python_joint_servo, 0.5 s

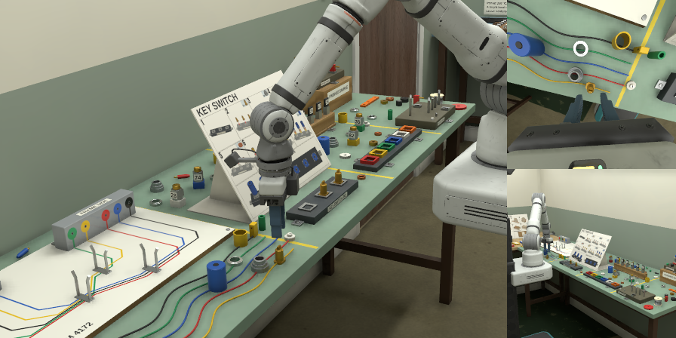R joints -56 43 96 0 42 32, 379 469 79, 0 -1 -100, 41 -91 1, 33. Torso joints 519. Base. Camera -341 1507 683, 56 -75 -35, -81 -58 -6
arm.servo_j([-0.974, 0.745, 1.681, -0.005, 0.729, 0.555])
arm.gripper.move(0.033)
torso.move(0.519)
base.move(0.000, 0.000, 0.000)

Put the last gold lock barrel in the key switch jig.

arm.servo_j([-0.974, 0.746, 1.684, -0.004, 0.719, 0.441])
